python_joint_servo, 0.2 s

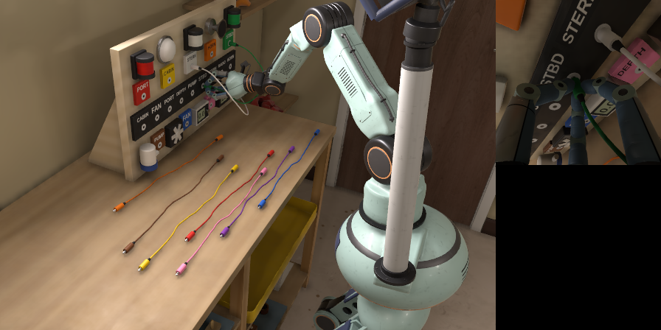R joints 33 40 98 -50 -47 -148, 660 -284 169, 95 2 -31, -31 -1 -95, 7, tips 0 -14 145, 9 7 144, -9 4 143. Torso joints 283. Base. Camera -104 1043 877, 34 -76 -56, -90 -44 4
arm.servo_j([0.580, 0.692, 1.704, -0.873, -0.817, -2.585])
arm.gripper.move(0.007)
arm.move_thumb(0.000, -0.014, 0.145)
arm.move_index(0.009, 0.007, 0.144)
arm.move_middle(-0.009, 0.004, 0.143)
torso.move(0.283)
base.move(0.000, 0.000, 0.000)

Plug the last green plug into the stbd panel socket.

arm.servo_j([0.567, 0.708, 1.667, -0.873, -0.794, -2.571])
arm.gripper.move(0.032)
arm.move_thumb(0.000, 0.016, 0.124)
arm.move_index(-0.026, -0.015, 0.110)
arm.move_middle(0.024, -0.014, 0.111)
